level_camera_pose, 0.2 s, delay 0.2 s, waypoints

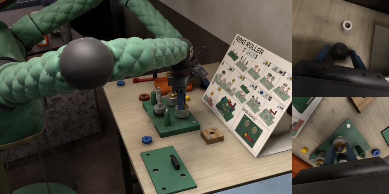R 84 623 1120, 0 100 0, -26 0 -97, 33. L 216 682 1403, 51 85 14, 26 0 -97, 68. Camera 700, -4 46 89, 100 8 0
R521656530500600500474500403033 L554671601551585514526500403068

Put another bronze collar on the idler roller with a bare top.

R521656530500600500475500403023 L554671601551585514527499404068
